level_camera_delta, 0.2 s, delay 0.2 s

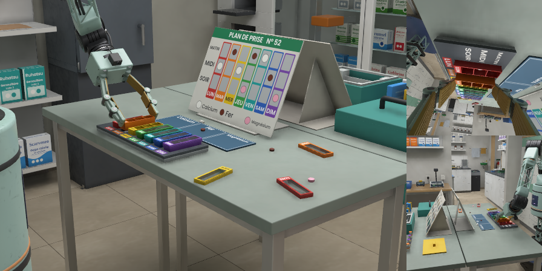R -206 487 1759, 48 62 -62, 79 0 61, 105. Base. Camera 546, 0 30 95, 100 1 0

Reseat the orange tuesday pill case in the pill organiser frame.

R499506500500500500491 B500500500
